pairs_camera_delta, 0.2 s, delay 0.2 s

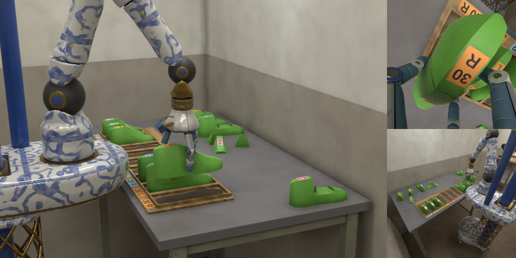R -30 87 1506, 0 96 27, -38 -25 89, 55, tips 0 -50 148, 23 17 147, -21 18 146. Base. Camera 1456, -2 -96 -27

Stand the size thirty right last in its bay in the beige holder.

position x=+0 y=+58 z=+17 rotation rx=-0.8 ry=+0.0 rz=+0.2 grip=-15 thumb thumb_x=+0 thumb_y=+22 thumb_z=-4 index index_x=-4 index_y=-13 index_z=-3 middle middle_x=+6 middle_y=-16 middle_z=-5 | base forward=+0 left=+0 turn_left=+0.0
